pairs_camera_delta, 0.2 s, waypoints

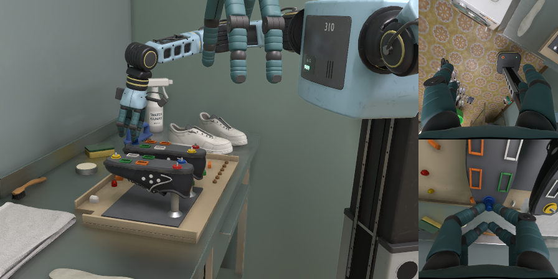R -226 -16 1197, -21 93 29, -10 28 -96, 9, tips 19 -12 131, 19 14 130, -19 7 129, -19 -7 129. L 32 -87 481, -3 96 28, -23 -28 93, 112, tips 19 66 131, 19 -66 131, -19 -66 131, -19 66 131. Base. Camera 1413, 3 -96 -28

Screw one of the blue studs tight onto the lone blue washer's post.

R: position x=+3 y=+0 z=+9 rotation rx=-1.0 ry=+30.7 rz=+9.0 grip=-9 thumb thumb_x=+0 thumb_y=+5 thumb_z=-2 index index_x=+0 index_y=-8 index_z=-2 middle middle_x=+0 middle_y=-1 middle_z=+0 ring ring_x=+0 ring_y=+2 ring_z=-1 | L: position x=-1 y=+0 z=+0 | base forward=+0 left=+0 turn_left=+0.0
